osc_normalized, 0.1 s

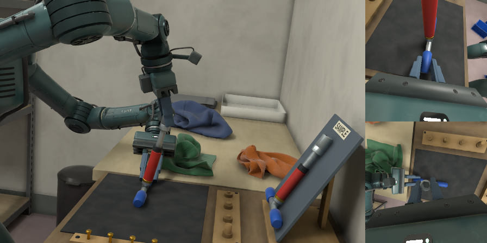R 485 -45 190, 26 13 -96, 17 -98 -9, 23. L 460 29 18, -14 -73 -67, -98 19 0, 23. Base. Camera 379 -1041 420, 14 96 -23, 99 -12 10

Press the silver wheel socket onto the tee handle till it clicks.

[-0.006, 0.002, -0.019, 0.000, 0.000, 0.000, 0.99, 0.000, 0.000, 0.000, 0.000, 0.000, 0.000, 0.99, 0.000, 0.000, 0.000]
